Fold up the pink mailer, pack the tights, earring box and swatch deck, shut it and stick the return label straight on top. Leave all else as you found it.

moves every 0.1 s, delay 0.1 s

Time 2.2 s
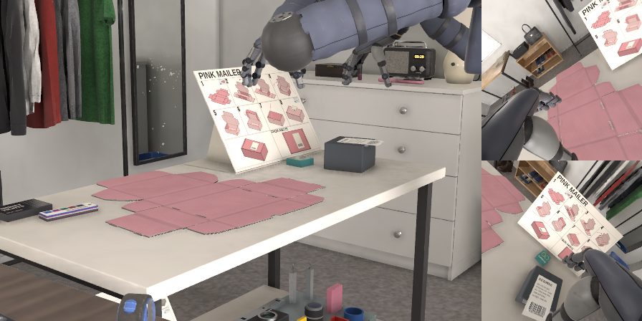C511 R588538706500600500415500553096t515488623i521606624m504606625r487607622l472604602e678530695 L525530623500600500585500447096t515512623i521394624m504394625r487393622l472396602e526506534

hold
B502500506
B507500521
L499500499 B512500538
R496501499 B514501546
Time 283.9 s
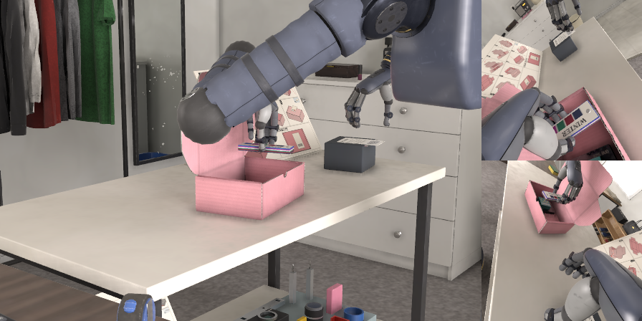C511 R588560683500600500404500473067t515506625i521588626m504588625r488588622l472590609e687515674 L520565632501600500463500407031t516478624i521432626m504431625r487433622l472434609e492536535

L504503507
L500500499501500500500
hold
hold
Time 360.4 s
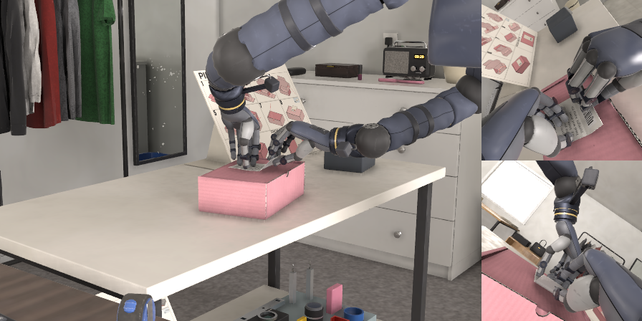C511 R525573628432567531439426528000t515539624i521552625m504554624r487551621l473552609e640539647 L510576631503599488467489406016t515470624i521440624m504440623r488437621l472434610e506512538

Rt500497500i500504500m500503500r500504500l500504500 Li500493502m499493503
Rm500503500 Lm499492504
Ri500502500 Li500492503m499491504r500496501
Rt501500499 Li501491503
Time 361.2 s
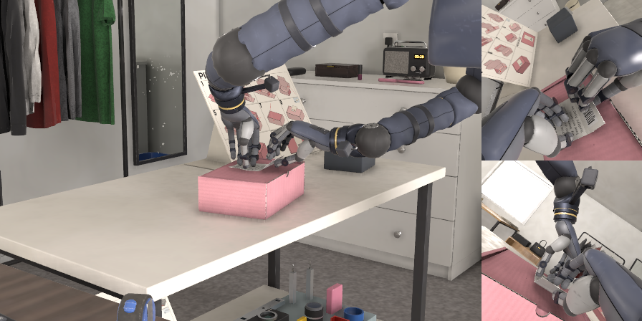C511 R525572628432567531439425528006t514535623i521555625m505557623r487555621l473556609e640539647 L510575631503599488467489406017t515471624i521439625m504438624r488434622l472434610e506512538

R505500498 Li500488502m499488504
R507500497t500502499
R509499496i500501500m500501500r500501500l500501500 Li500487502m499487505r499500500
R510497496
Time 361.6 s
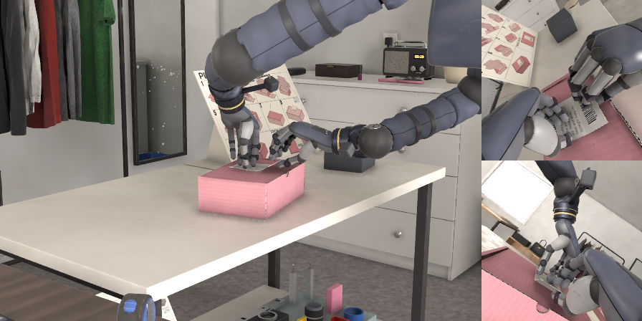C511 R526573627432567531439425528007t515534624i521555625m505557623r487555621l473556609e641539647 L510575631503599488467490406018t515470624i521437625m504438624r488434622l472434610e506512538

R510496495i500501500r500501500l500501500 Lm499487505r500501500
R509497495i500501500 Li500490502
R510496495t500499498i500506500m500504500r500506500l500506500
R514490494t500498499i500506501m500505501r500508501l500507500 Li500492502
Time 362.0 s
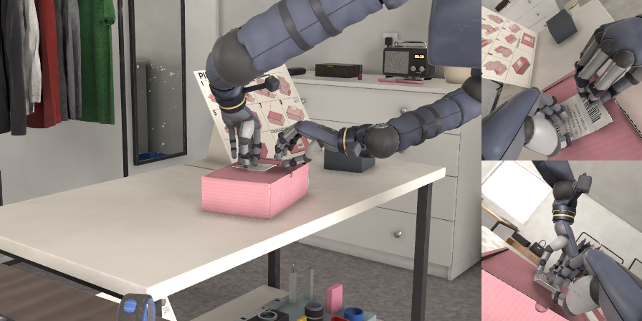C511 R530572626432567531439425528009t515533624i521557625m505558624r487556621l473557609e643539647 L511575631503599488466490406021t515471624i521433626m504436625r487435622l472434610e506512538

R519484495t500496499i500506500m499505501r500508501l500507500 Li500494501
R521478506t500496500i500505500m499506501r500506500l500508500e518490514
R517477521t500495501i500506500m499506501r500505500l500507500e519484520 Li499496501
R515476530t500495502i500506501m500506501r500505500l500507500e521480523 Li499498501
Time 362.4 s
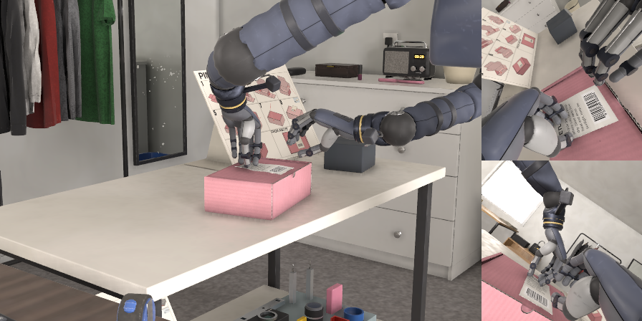C511 R538564627432566531440425528020t515529623i521565625m504565625r487565621l473567609e650537650 L511575631502599489466490406023t515471624i521431626m504434625r487435622l472434610e506512538

R514477531t500496501e521479522 L498513496
R508486520 L504504493i500498501
R501496508 L513495489i500499500m500490504
R498500501 L526494485i500503499m501493503e495497487
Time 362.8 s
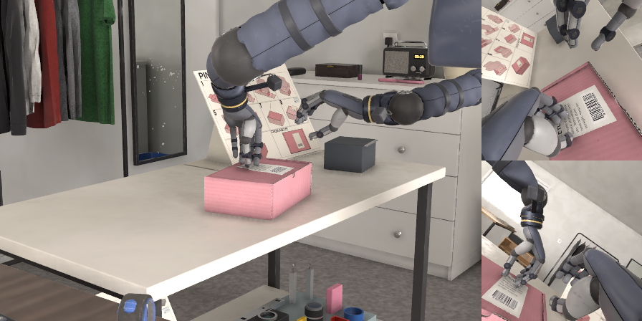C511 R543556637432567530439426528030t515525624i521569626m504569625r487570622l473572609e658529659 L512574630502599487467489406025t515471624i521430627m503431627r487435622l472434610e505512537

L531498484i500505499m501498501e496498487
L523504489i500504499m500508497e500502492
L509510496m500509496
L501513500m500508497
